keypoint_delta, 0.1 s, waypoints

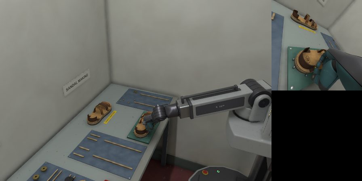R 71 912 1055, 0 100 0, -37 0 93, 0, tips 18 38 104, 19 55 104, 7 33 73, -8 29 67, -17 31 59. Base. Camera 1758, 0 51 86, 100 0 0

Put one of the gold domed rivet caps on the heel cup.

R500508500500499500500499500t500503498i501497498m500500500r499500498l501500501 B500500500
